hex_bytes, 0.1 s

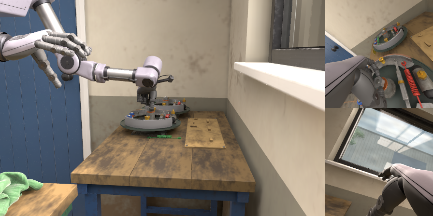R -213 36 698, 72 67 18, 69 -68 -25, 96, tips 15 -12 123, 26 105 124, 5 106 125, -16 106 122, -40 102 103. L -54 257 1290, -1 100 0, 25 0 -97, 18, tips 16 -23 109, 23 -69 110, 5 -43 74, -11 -40 66, -27 -38 59. Base. Camera 346, 0 19 98, 100 0 0

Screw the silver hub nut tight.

800800800800800800000800800800800800800800800800800800800800800800800800800801803853E008007F08017FD81D800800800800800800800800800800800800800
